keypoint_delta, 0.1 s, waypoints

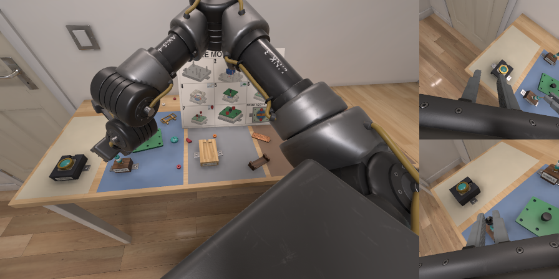R -300 368 303, -68 66 32, 42 -1 91, 14. L -485 234 156, -39 73 56, 82 -1 58, 30. Base. Head -35 48. Camera 491, 0 75 66, 100 0 0

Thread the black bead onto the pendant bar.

R501532500505499513493499488 L500500500 B500500500 E501500
